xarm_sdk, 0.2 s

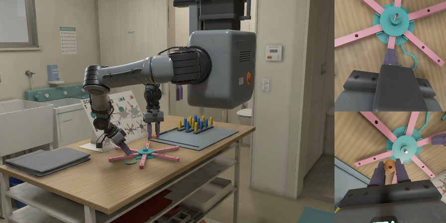R 412 -162 95, 0 0 -100, 66 75 0, 29. L 485 -39 36, -31 -49 -81, -84 54 -1, 0. Base. Camera -445 1213 542, 48 -85 -20, -87 -49 -1
right.set_servo_cartesian([411.9, -162.1, 95.3, -179.8, 0.1, 138.7])
right.set_gripper_position(263)
left.set_servo_cartesian([484.5, -38.6, 35.6, -179.6, -35.6, -122.9])
left.set_gripper_position(0)
base.move(0.0, 0.0, 0.0)

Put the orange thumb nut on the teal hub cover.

right.set_servo_cartesian([429.9, -123.1, 87.3, -180.3, 0.0, 145.2])
right.set_gripper_position(0)
left.set_servo_cartesian([483.6, -37.5, 32.1, -179.7, -35.2, -122.8])
left.set_gripper_position(1)
